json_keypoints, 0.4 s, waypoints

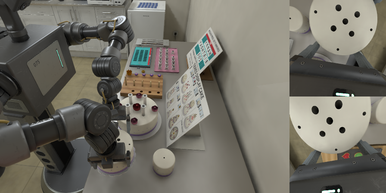R 497 -304 967, -3 10 -99, 97 24 0, 110. L 463 -169 964, 10 -36 -93, -97 -24 -1, 110. Base. Camera 670 -595 1579, -13 74 -66, 98 17 0
{"right": {"points": [499.9, -316.4, 1086.3, 433.6, -320.1, 967.0, 559.7, -288.6, 966.8]}, "left": {"points": [451.9, -125.6, 1075.1, 400.2, -184.9, 963.6, 526.4, -153.7, 964.3]}, "base": [0.0, 0.0, 0.000]}

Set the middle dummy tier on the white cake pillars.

{"right": {"points": [505.8, -249.6, 1141.6, 439.4, -252.1, 1022.4, 565.1, -218.8, 1022.6]}, "left": {"points": [460.9, -63.5, 1130.4, 410.2, -125.2, 1019.8, 535.8, -92.2, 1020.0]}, "base": [0.1, 0.0, 0.001]}
